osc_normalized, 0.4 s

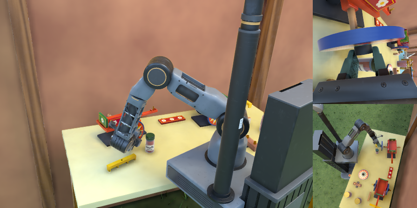R 466 139 843, 54 -74 -40, -3 -50 87, 32. Base. Camera -498 811 1585, 70 -57 -44, -62 -79 4

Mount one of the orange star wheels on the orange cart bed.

[0.031, -0.005, -0.073, 0.000, 0.000, 0.000, 0.99, 0.000, 0.000, 0.000]
